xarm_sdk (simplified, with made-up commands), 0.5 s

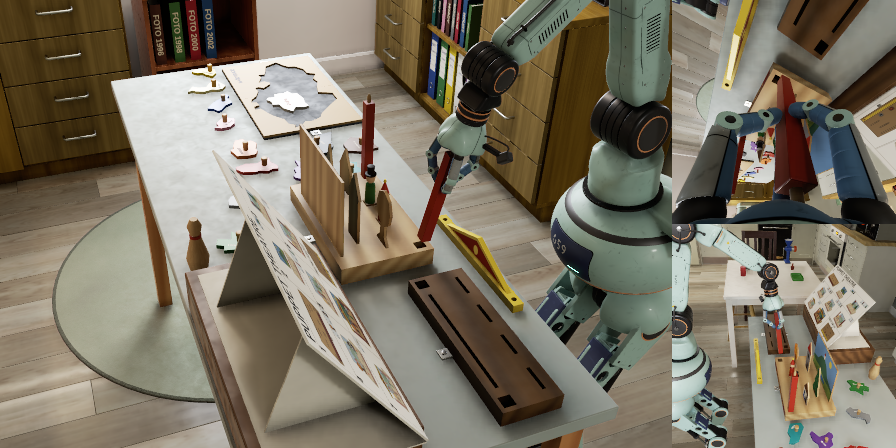R 396 6 1073, 17 -16 -97, 99 3 16, 13, tips 0 -11 143, 16 6 144, -15 6 145. Base. Camera 1045 1132 1878, -29 -76 -58, -94 35 1
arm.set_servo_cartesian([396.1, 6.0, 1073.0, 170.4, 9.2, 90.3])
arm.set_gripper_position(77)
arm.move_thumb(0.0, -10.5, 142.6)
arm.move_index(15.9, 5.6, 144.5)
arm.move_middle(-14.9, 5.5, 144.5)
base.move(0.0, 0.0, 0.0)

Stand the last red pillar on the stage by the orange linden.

arm.set_servo_cartesian([392.9, -14.3, 1055.3, 170.0, 10.1, 90.2])
arm.set_gripper_position(55)
arm.move_thumb(0.0, -1.5, 137.6)
arm.move_index(-17.2, -2.5, 122.5)
arm.move_middle(19.1, -3.5, 120.5)
base.move(-0.2, -0.1, 0.0)
